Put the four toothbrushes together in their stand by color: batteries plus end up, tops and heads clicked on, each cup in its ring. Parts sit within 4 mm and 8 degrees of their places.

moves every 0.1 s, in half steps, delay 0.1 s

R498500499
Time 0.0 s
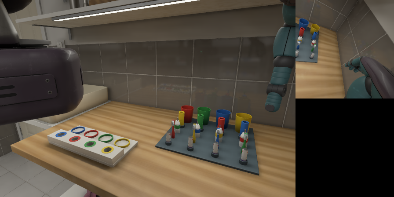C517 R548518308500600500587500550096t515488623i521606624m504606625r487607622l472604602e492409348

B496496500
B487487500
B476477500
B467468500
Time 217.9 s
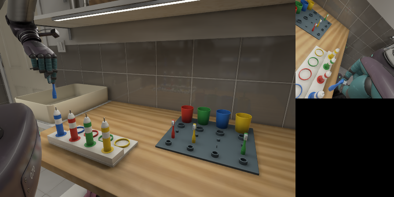C517 R409526394502600494582495442000t516539624i516555625m506545563r490543555l478542550e440442353

Rt503517493i503482492m500501499
Rt503517494
Rr500500501
hold
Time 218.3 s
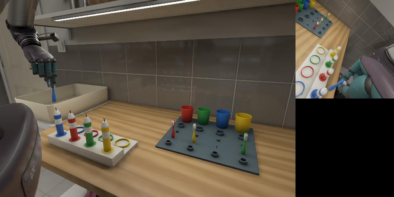C517 R409528395502600495582495442000t516537624i516555625m506546561r489544555l478542550e440443353

hold
R502500496500498500500
R502500496500496500500
R502502496499492502500
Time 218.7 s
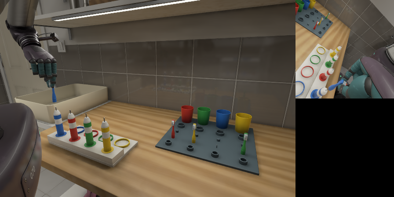C517 R409529395502600495582495443000t516537624i516555625m506546562r490543556l478542550e440443353

R502502496501490503500
R502504496502488501500m500499501
R502506496502488501500
R499508497500488500500
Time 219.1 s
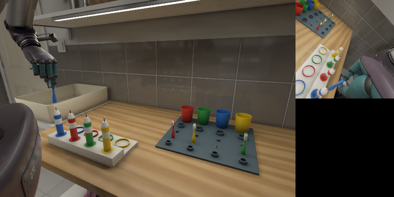C517 R409529394501600495585496448000t516537624i516555625m506545562r490543556l478542550e440442353

R499508497500490500500
R501512498500492500500
R502514496500494500500
hold
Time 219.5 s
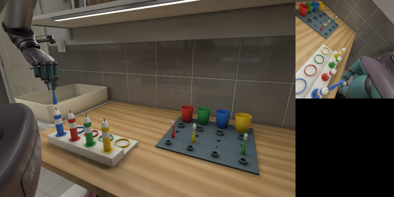C517 R409531394501600495588496452000t516537624i516555625m506545562r490543556l478542550e440443353

hold
R499502497
hold
hold
hold
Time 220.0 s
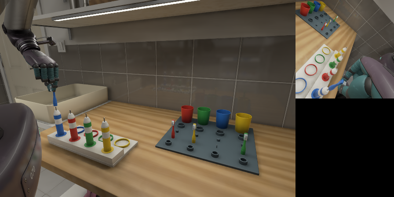C517 R409532394501600495588496453000t516537624i516555625m506545562r490543556l478542550e440443353

R499502497
R499506497
R499508497
R501510498
hold
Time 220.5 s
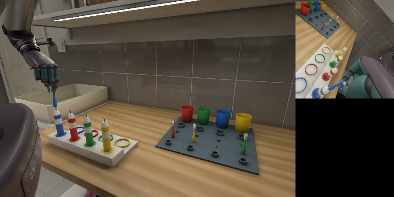C517 R409534394501600495588496453000t516537624i516555625m506545562r490543556l478542550e440444354

R501504498
hold
hold
R499504497t503521491i504480491
R499506497t503525489i504476489
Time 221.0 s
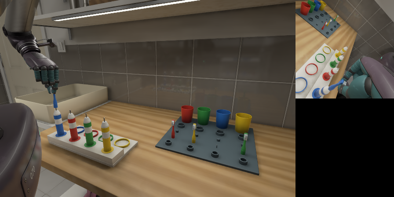C517 R409534394501600495588496453000t516537624i516555625m506545562r490543556l478542550e440444354

R499510497t504528487i506473486
R499514497t504531485i506469483
R501516498t505534482i507465479
R500518500t506537479i509462476
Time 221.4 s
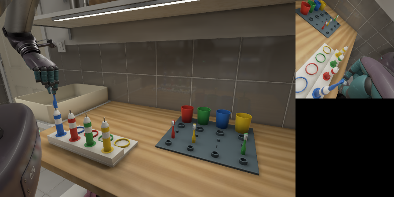C517 R409535394502600495588496453000t516539624i516555625m506545562r490543556l478542550e440445354

hold
R499512497
R502506496t506535480
R502502496
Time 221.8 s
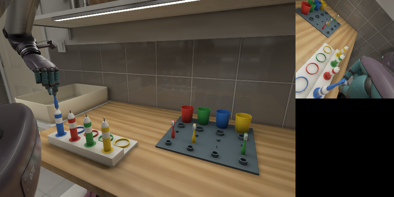C517 R409536395502600495588496453000t515540623i516556625m506545562r490543556l478542550e440445355

hold
hold
R499502497498500499500
R499502497496500498500
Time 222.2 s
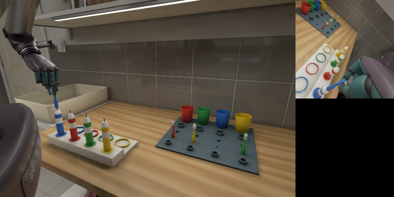C517 R409535395502600495588496453000t515539623i516556625m506545562r490543556l478542550e440445355

R499502497495500498500
R499502497492500499500
R499502497492500499500
R498502499493500497500
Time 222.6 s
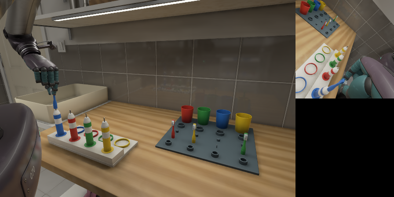C517 R409535394503600491588493453000t515539623i516556625m506545562r490543556l478542550e439446356

R498502499493500497500
R498502499493500497500
R499502497493500497500
R499502497493498497500
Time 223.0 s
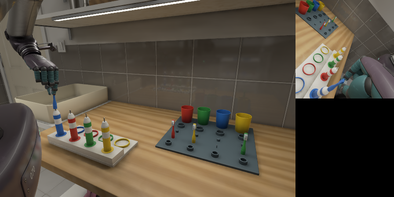C517 R408535395505599487588490453000t515539623i516556625m506545562r490543556l478542550e438448357

R497506497495498498500
R499510497
R499510497498500499500
hold
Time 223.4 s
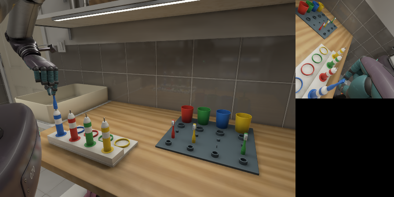C517 R408536394506599485588488454000t515540623i516556625m506545562r490543556l478542550e437449358

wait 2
Rt503519492i504479490
Rt500499500i500499500
Rt500498500i500502500
Rt500496500i499504500
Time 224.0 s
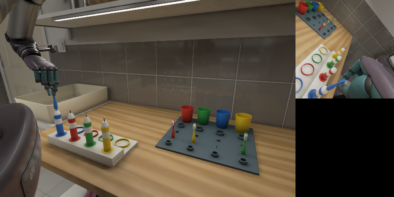C517 R408536394506599485588487454000t515537623i516558626m506545563r490543556l478542550e437450358

Rt500490500i499510499m500500502r500499502l500499502
Rt500482500i499517499m500497504r500498506
Rt500486501i499513500m500500505r500499504l501498505
Rt500492501i500506500m500498506r500497504l501498506
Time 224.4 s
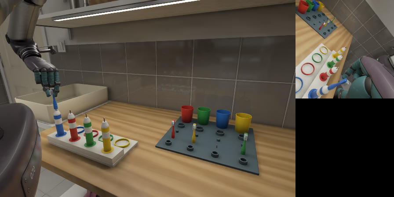C517 R408537394506599485588487454020t515523624i515572625m506543566r490542560l478541553e437450358

Rm500500506r500498504
Rm500500506r500499505l500500503
Rl500500502
hold
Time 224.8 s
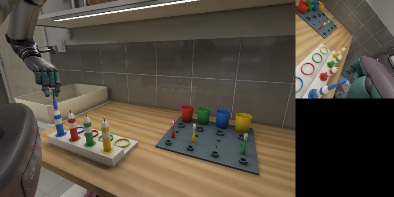C517 R408537394506599485588488454023t515521625i515573625m507543573r490540565l478540558e437450358

R501500498502500501500
R502500501507500503500
R503500503511500505500l501499501
R504498506516498507500
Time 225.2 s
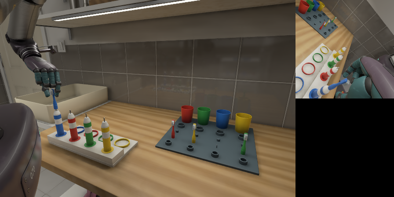C517 R408537395504599488588491454023t515521625i515573625m507544574r490540566l479539560e437449358

R503498508518498508500
R503498508518498508500
R503502508516500507500
R499506506
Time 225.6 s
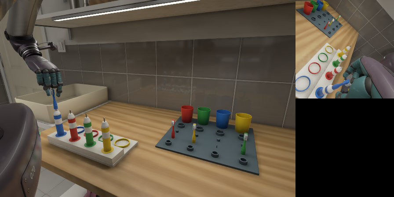C517 R409537397501600497589498454023t515521625i515573625m507544574r490540566l479539560e440446355

R496512505508500501500
R495518502
R496522500
R496526498
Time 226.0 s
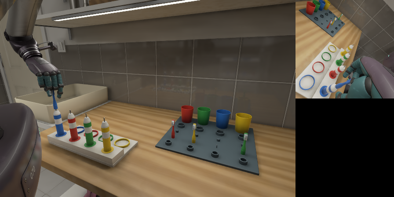C517 R408539398500600500589500454023t515521625i515573625m507543571r490540566l479539560e440446356

R498534499m499500503e489516510
R497542501m499501504
R496542500m499501504
Rm500502507
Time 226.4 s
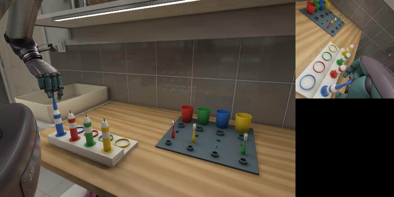C517 R408541398501600500589500454023t515521625i515573625m506544566r490540566l479539560e438448357

Rm500501509
Rm500500510
Rm500500511
Rm500500513
Rm500500514
R501520498m500501514
R502506496m500502515
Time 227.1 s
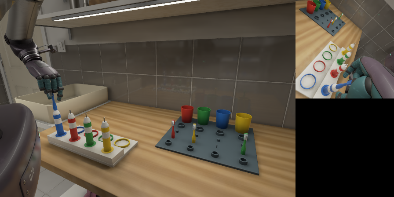C517 R408541398500600500589500454022t515521625i515573625m507542567r490540566l479539560e438448357

R503486497m499502515
R504464495m499503515
R505442493m499503511
R508424492m499503509
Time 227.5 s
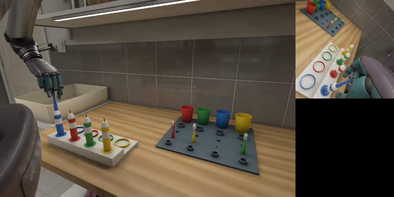C517 R408538398500600500589500454023t515521625i515573625m506544582r490540566l479539560e439445355

R521422487m500499497
R543436482m500498493
R570454476m501498492
R594474469500502500500
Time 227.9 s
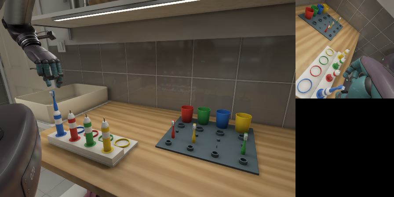C517 R412527397500600500589500454023t515521625i515573625m506544581r490540566l479539560e444438348

R615488463m500499498
R631496461m500499498
R639498462500502500500m500499498
R643500467m500500498
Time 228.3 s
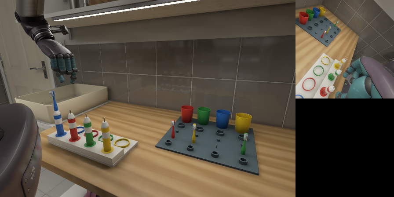C517 R433524391500600501588501453022t515521625i515573625m506543577r490540566l479539560e454431339

R645500474500504500500m500500498
R647500479
R646500485m500500499
R646504492m500501499
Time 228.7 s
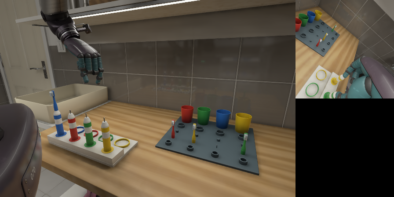C517 R454525388499600501588501452022t515521625i515573625m506543575r490540566l479539560e462427329

R645512498501502498500
R645520502
R643530508500502500500e544518500
R642538510
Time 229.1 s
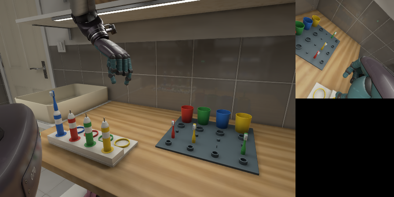C517 R477527388499600501587501451023t515521625i515573625m506544574r490540566l479539560e470428326

R638548514501502498500
R632558517501502498500
R624572517501502498500
R615584516
